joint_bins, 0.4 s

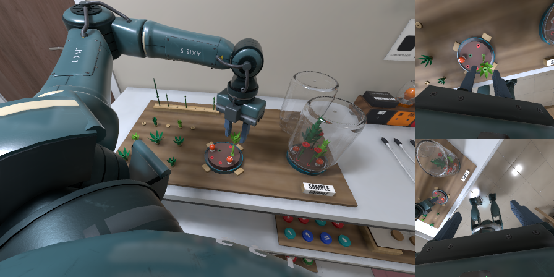R joints 154 13 -126 72 -28 100 -136, 408 -85 1274, 0 0 -100, 0 -100 0, 110. L joints 115 63 -115 118 -81 82 62, 395 274 953, 0 0 -100, 18 -98 0, 37. Torso joints 364. Base. Head 47 44. Camera 85 60 1296, 49 52 -70, 73 -69 0

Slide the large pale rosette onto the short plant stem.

128 128 128 128 128 128 128 255 126 128 127 126 126 126 126 85 128 128 128 128 128 128
